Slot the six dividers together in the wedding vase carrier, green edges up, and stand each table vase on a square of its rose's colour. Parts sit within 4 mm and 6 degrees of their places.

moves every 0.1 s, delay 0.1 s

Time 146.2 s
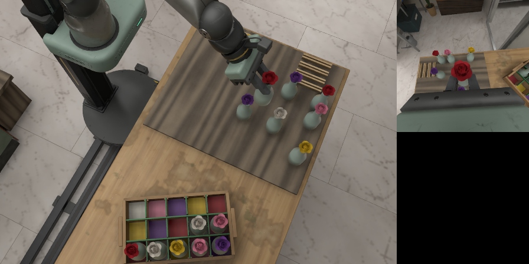C570 R538699350560574470455500411021e433625414

R453500471500510500500
R455504467500510500500
R458506463500510501500
R461508461500510501500
R465511459500510500500
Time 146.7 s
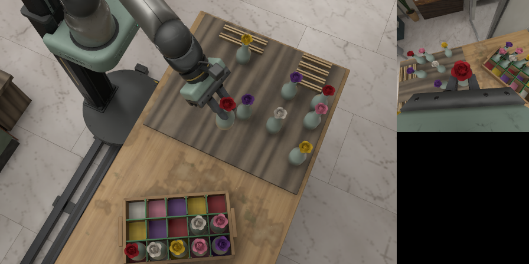C570 R513700333553575459439500421021e424623417

R468514456500510500500
R472516454500510500500
R475518453500510500500
R479518452499510500500
R481520452499510500500
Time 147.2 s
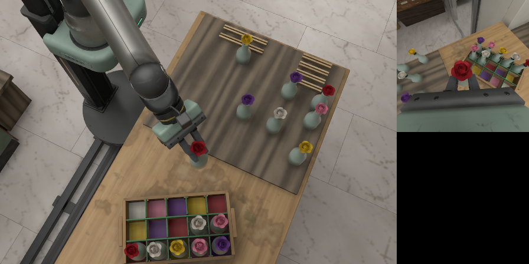C570 R497709308544575450425500434021e426625407

R483521453500509500500
R483522452500509500500
R483523453500509500500
R484526456500509500500
R485528459499509500500
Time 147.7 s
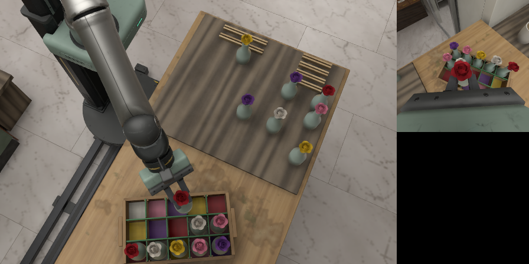C570 R487722282534575443414500448021e432634389

R491527473499506500500
R495522487
R498512496500501500500
hold
R501500501
